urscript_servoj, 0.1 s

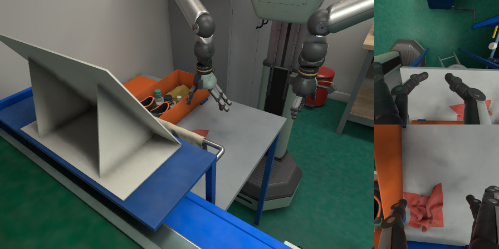R joints 93 22 -114 90 -66 3 54, 541 -111 136, 0 1 -100, -26 97 1, 124, tips 0 -72 146, 23 98 133, 0 69 148, -23 98 133. L joints 104 44 -123 119 -64 -3 -21, 442 225 165, 1 0 -100, 100 -3 1, 33, tips 0 26 145, 23 -102 129, 0 -25 147, -23 -103 129. Torso joints 886. Base. Camera 1274 372 711, -62 -49 -61, -59 80 -5
servoj([1.6282, 0.3817, -1.9972, 1.5762, -1.1575, 0.0486, 0.9357]) # right
rq_move(4) # right
set_thumb([0.000, -0.072, 0.146]) # right
set_index([0.023, 0.098, 0.133]) # right
set_middle([0.000, 0.069, 0.148]) # right
set_ring([-0.023, 0.098, 0.133]) # right
servoj([1.8140, 0.7723, -2.1531, 2.0792, -1.1214, -0.0480, -0.3586]) # left
rq_move(188) # left
set_thumb([0.000, 0.026, 0.145]) # left
set_index([0.023, -0.102, 0.129]) # left
set_middle([0.000, -0.025, 0.147]) # left
set_ring([-0.023, -0.103, 0.129]) # left
set_torso([0.886])
set_base([0.000, 0.000, 0.0000])

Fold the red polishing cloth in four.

servoj([1.6262, 0.3658, -2.0018, 1.5564, -1.1625, 0.0478, 0.9323]) # right
rq_move(12) # right
set_thumb([0.000, -0.068, 0.145]) # right
set_index([0.023, 0.102, 0.129]) # right
set_middle([0.000, 0.067, 0.147]) # right
set_ring([-0.023, 0.103, 0.129]) # right
rq_move(187) # left
set_index([0.023, -0.101, 0.129]) # left
set_base([0.000, 0.000, -0.0003])
